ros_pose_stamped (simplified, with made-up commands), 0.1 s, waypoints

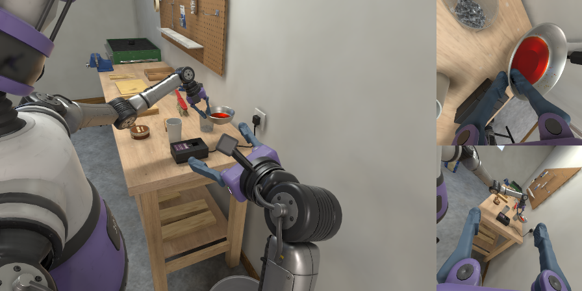R 383 -108 1293, -5 99 -13, 91 9 40, 100. L 636 553 1030, 43 -18 -88, 81 -34 47, 4. Camera 197 -474 1550, 38 76 -52, 91 -42 4
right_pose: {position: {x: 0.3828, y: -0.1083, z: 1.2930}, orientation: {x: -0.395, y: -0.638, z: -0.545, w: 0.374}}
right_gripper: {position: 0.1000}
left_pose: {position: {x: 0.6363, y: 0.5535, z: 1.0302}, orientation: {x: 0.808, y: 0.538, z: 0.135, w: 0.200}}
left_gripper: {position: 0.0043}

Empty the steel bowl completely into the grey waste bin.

right_pose: {position: {x: 0.3829, y: -0.1088, z: 1.2930}, orientation: {x: -0.395, y: -0.638, z: -0.545, w: 0.374}}
left_pose: {position: {x: 0.6302, y: 0.5013, z: 1.0210}, orientation: {x: 0.835, y: 0.495, z: 0.134, w: 0.199}}
left_gripper: {position: 0.0000}
